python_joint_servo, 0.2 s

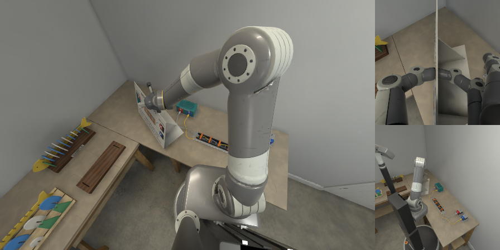R joints -17 26 32 120 22 -15 77, 507 490 1094, 46 61 -65, 67 -72 -20, 0, tips 0 -13 157, 30 98 175, 0 7 159, -30 95 176. Torso joints 839. Base. Camera 7 167 1693, 52 8 -85, 15 -99 0
arm.servo_j([-0.296, 0.462, 0.565, 2.103, 0.377, -0.268, 1.347])
arm.gripper.move(0.000)
arm.move_thumb(0.000, -0.013, 0.157)
arm.move_index(0.030, 0.098, 0.175)
arm.move_middle(0.000, 0.007, 0.159)
arm.move_ring(-0.030, 0.095, 0.176)
torso.move(0.839)
base.move(0.000, 0.000, 0.000)

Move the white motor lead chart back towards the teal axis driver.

arm.servo_j([-0.279, 0.480, 0.564, 2.128, 0.322, -0.295, 1.410])
arm.move_thumb(0.000, -0.002, 0.150)
arm.move_middle(0.000, -0.014, 0.145)
